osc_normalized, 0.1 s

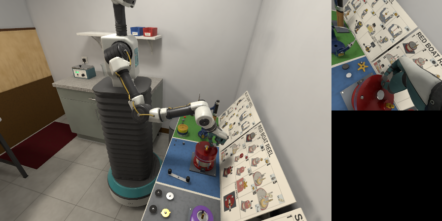R 558 -366 139, -1 1 -100, 96 29 -1, 7, tips 15 31 124, 16 61 126, 6 45 63, -10 43 56, -22 42 50. Base. Camera 334 -1015 712, -6 86 -51, 100 8 2

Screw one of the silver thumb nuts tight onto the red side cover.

[-0.002, 0.005, 0.000, 0.002, -0.004, -0.307, 1.00, 0.000, 0.000, 0.000, 0.000, 0.000, 0.000, 0.000, 0.000, 0.000, 0.000, 0.000, 0.000, 0.000, 0.000, 0.000, 0.000, 0.000, 0.000]
